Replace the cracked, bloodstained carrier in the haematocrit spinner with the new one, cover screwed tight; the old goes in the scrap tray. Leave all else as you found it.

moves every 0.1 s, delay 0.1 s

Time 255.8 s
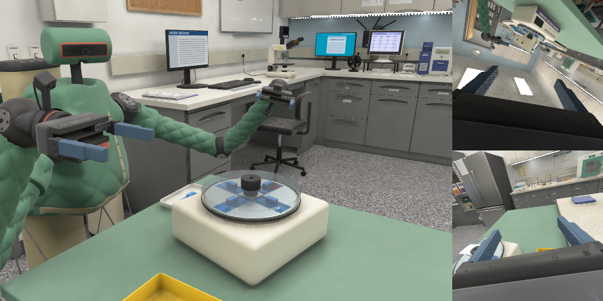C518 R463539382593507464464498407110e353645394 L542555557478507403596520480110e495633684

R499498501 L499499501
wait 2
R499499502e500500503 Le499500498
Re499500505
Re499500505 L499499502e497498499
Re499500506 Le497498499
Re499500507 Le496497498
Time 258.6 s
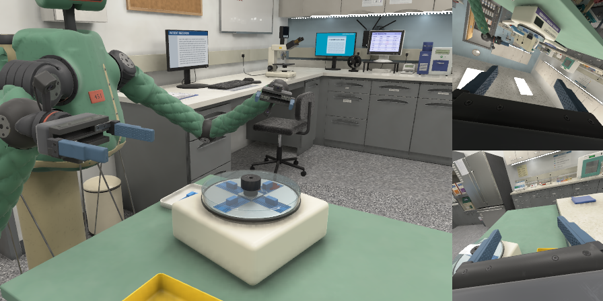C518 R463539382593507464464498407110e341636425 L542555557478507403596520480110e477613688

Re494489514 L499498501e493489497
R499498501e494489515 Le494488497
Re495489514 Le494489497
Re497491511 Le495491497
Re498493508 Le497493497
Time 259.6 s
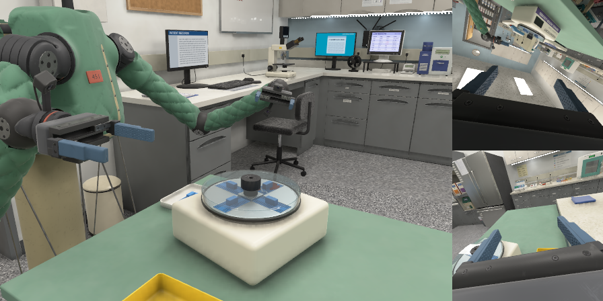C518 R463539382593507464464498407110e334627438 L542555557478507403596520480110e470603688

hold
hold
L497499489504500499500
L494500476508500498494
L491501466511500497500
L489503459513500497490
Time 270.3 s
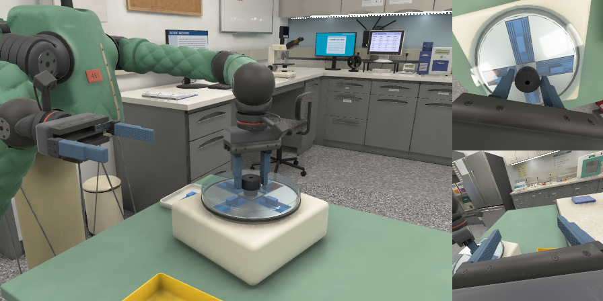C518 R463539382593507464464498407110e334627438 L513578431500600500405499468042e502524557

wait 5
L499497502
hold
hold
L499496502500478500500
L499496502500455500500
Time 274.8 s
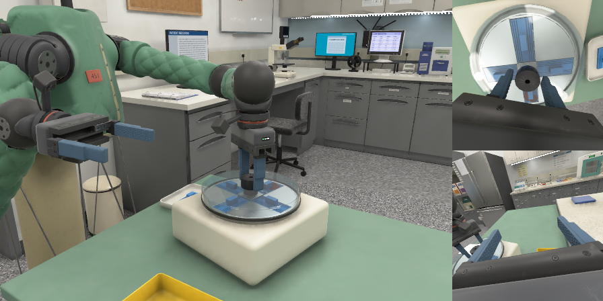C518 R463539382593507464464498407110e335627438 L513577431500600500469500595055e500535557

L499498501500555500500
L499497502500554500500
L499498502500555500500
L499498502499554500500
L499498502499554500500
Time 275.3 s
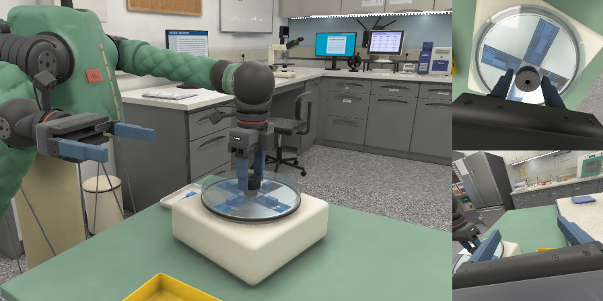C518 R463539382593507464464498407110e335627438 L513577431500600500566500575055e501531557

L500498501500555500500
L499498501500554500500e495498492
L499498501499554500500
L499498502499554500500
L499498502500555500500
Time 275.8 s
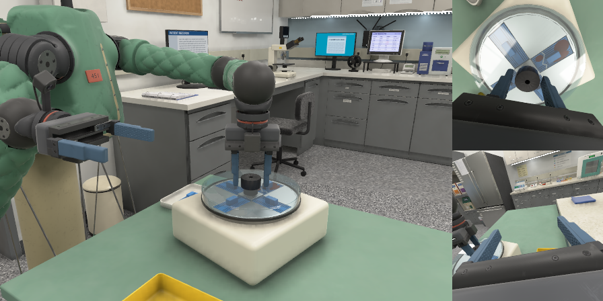C518 R463539382593507464464498407110e334627438 L513577431500600500598500481055e502528557

L499498501500554500500
L499498501500555500500
L499498501500553500500e495500493
L499498501499555500500
L499498501499555500500
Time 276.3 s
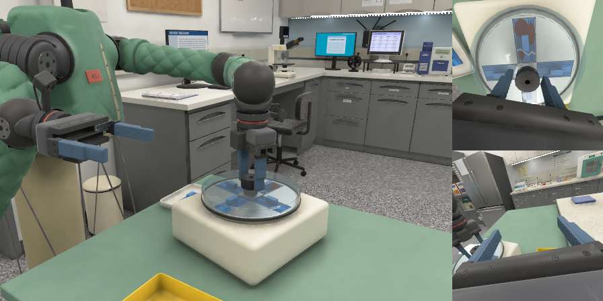C518 R463539382593507464464498407110e335627438 L513577431500600500526500403055e502525558

L499498502500554500500
L499498502500554499500
L499498501500555499500
L499498501500555500500
L499498501500555500500e495502493
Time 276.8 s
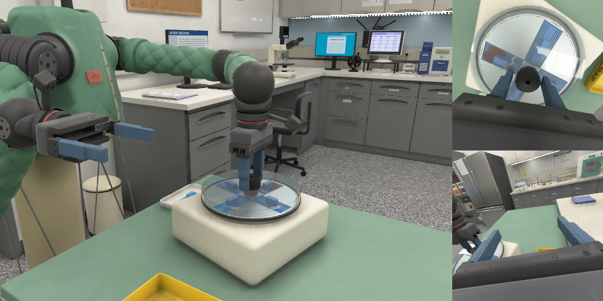C518 R463539382593507464464498407110e335627438 L513577431500600500438500422055e502523558

L499498502500551500473
L499498502500532500500
L499498501500513500500
hold
hold
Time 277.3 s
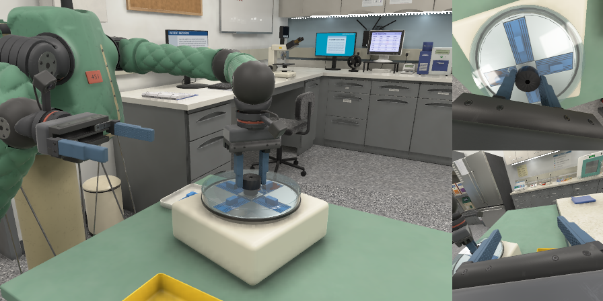C518 R463539382593507464464498407110e335627437 L513577431500600500404500471043e502522558

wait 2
L499499502500477500500
L499499502500454500500
L499499502500446500500e495507492
L499498501500446500500
L499499501500446500500
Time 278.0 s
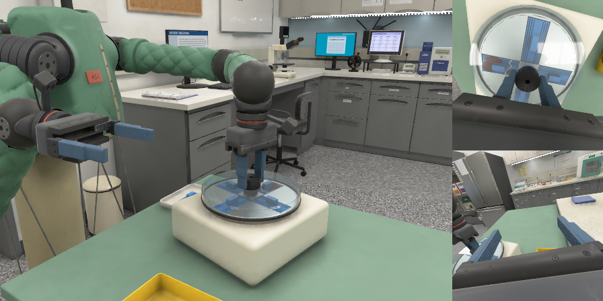C518 R463539382593507464464498407110e335627438 L513577431500600500441500419043e502523558

L499499501500446500500
L499499502500446500500e494510491
L499499502500446500500
L499499502500448501500
L499499501500447501500
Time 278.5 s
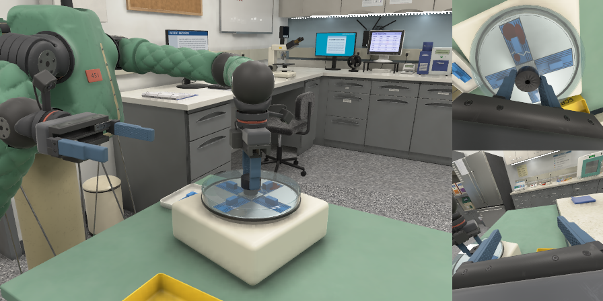C518 R463539382593507464464498407110e334627438 L513577431500600500530500405043e502525558

L499498501500447500500
L499498501500447500500
L499498501500446500500
L499498501500446500500e494509492
L499498501499447500500
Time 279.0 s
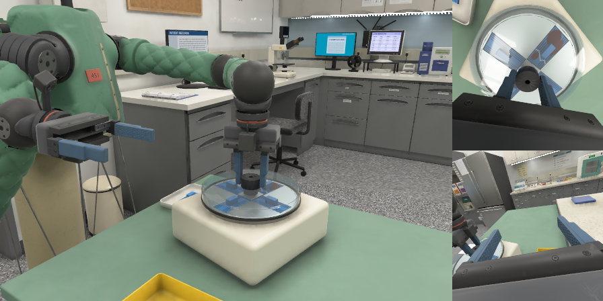C518 R463539382593507464464498407110e335627438 L513577431500600500599500487042e501528557

L500498501499447500500
L500498501499445500500
L500499501500446500500
L499499501500446500500e493509492
L499498502500445500500
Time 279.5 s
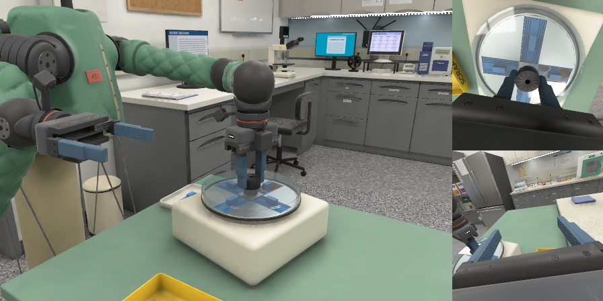C518 R463539382593507464464498407110e335627438 L513577431500600500571500570041e501530557

L499498502500446500500
L499498502500446500500
L499498502500447500500e493510492
L499498501500446500500
L499498501500446500500
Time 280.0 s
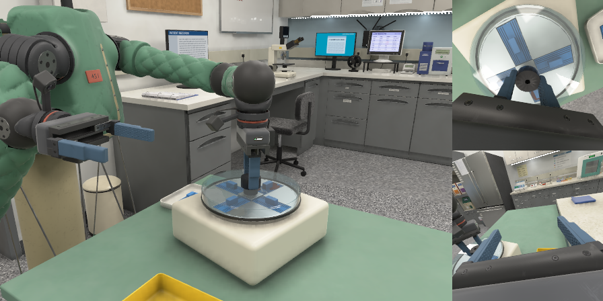C518 R463539382593507464464498407110e335627438 L513577431500600500465500594041e500535557

L499498501500447500500
L499498501500446500500e491512490
L499498501500449500514
L499499501500468500500
L499499501500493500500
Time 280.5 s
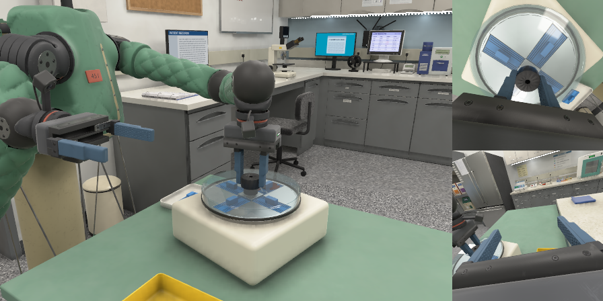C518 R463539382593507464464498407110e335627438 L513577431500600500403500525053e498540556

L499498501500521500500
L499497501500543500500
L499498502499553500500
L499498502499556500500
L499498502500555500500
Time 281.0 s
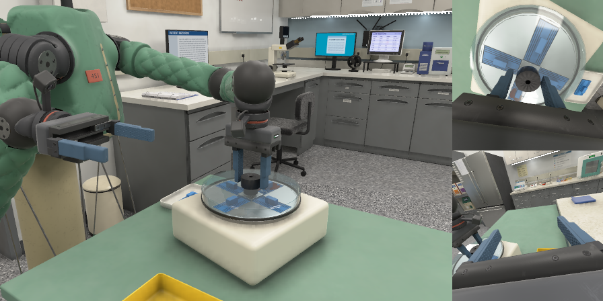C518 R463539382593507464464498407110e335627438 L513577431500600500427500568055e499537556

L499498501500555500500
L499498501500555500500e496496494
L499498502500554499500
L499498502500554500500
L500497501499555500500
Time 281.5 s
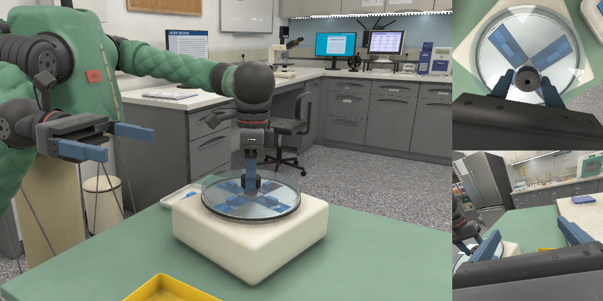C518 R463539382593507464464498407110e335627438 L513577431500600500520500598055e501533557

L499498501499555500500
L499499502500555500500
L499498501500555500500
L499498501500554500500e495499492
L499498502499554500500
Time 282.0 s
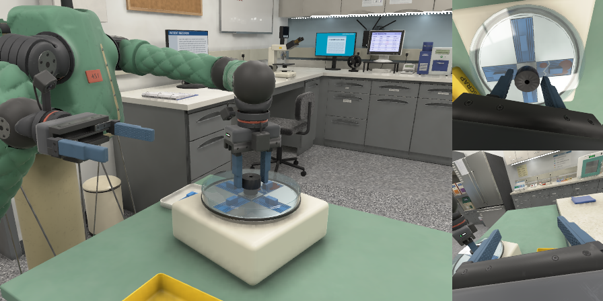C518 R463539382593507464464498407110e335627438 L513577431500600500597500523055e501528557

L499498502499555500500
L499498502500555500500
L498498501500555500500
L499498501500556500500
L500498501500555499500
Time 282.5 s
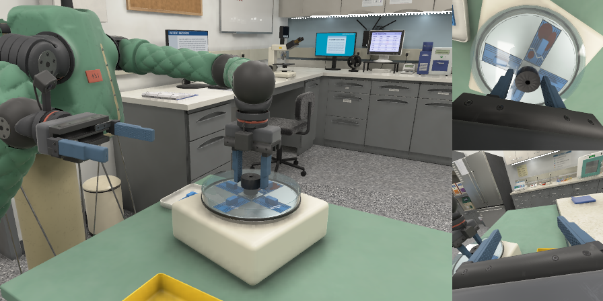C518 R463539382593507464464498407110e335627438 L513577431500600500577500436055e502526558

L499498501499554500500
L499498502500554500500e495504492
L499498502500555500500
L498499501500555500500
L499498501500554500500
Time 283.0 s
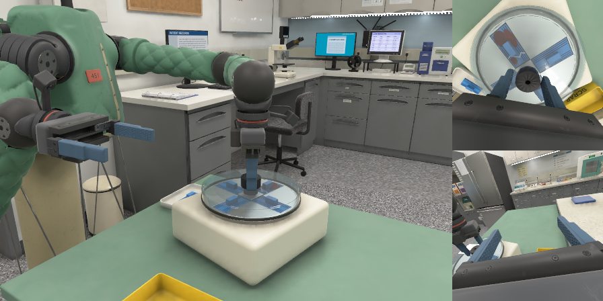C518 R463539382593507464464498407110e334627438 L513577431500600500485500401055e502524558

L499498501500550500473
L499498502500533500500
L499498502500514500500
hold
hold
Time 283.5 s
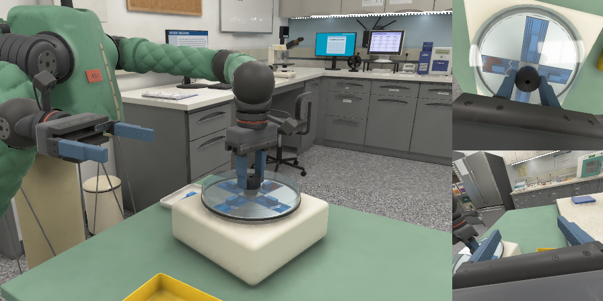C518 R463539382593507464464498407110e334627438 L513577431500600500424500435043e502523558

hold
hold
L500498501500477500500
L500498501500454500500
L500498501500445500500
L500498501500445500500e495507494
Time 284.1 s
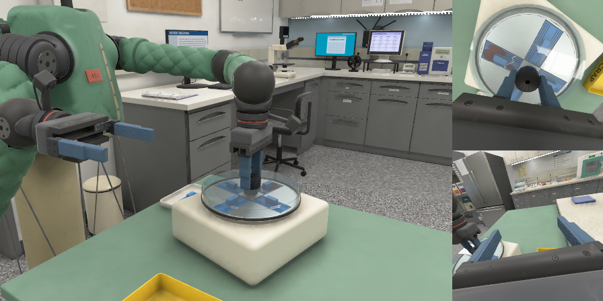C518 R463539382593507464464498407110e335627438 L513577431500600500468500405042e502523557

Re502500498 L500498502500446500500
L500498502500445500500e495508493
L499498502500445500500
L499498501500445500500
L499498501500447500500
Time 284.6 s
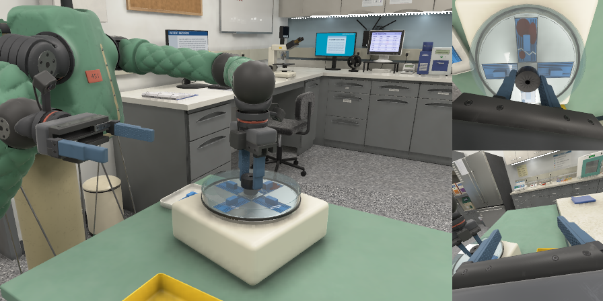C518 R463539382593507464464498407110e335627438 L513577431500600500557500418042e502525558

L499498501500446500500
L500498502500446500500e494509490
L500498502500447500500
L500498502500446500500
L499498502500446500500
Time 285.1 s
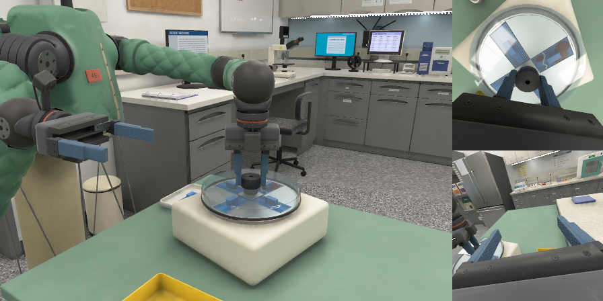C518 R463539382593507464464498407110e334627438 L513577431500600500600500506042e502528558

L499498502500446500500
L499498501500447500500
L499498501500446500500e493509491
L499498502500446500500
L500497502500446500500
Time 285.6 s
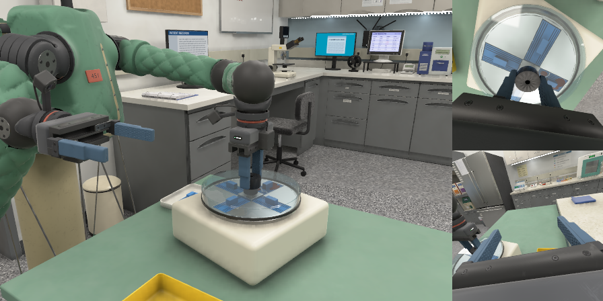C518 R463539382593507464464498407110e334627438 L513577431500600500545500589042e501531557

L499497502500447500500
L499496502500446500500
L499495501500447500500e492509491
L499494501500446500500e491511489
L499494501500447500500e492507490
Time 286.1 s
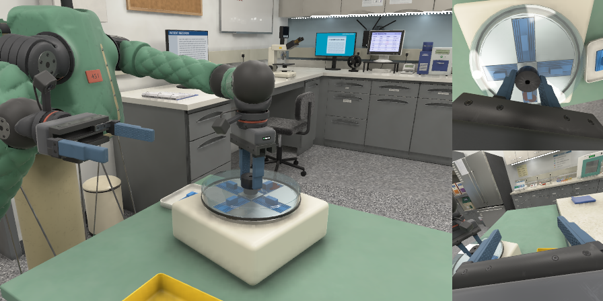C518 R463539382593507464464498407110e335627438 L513577431500600500447500585042e500535557

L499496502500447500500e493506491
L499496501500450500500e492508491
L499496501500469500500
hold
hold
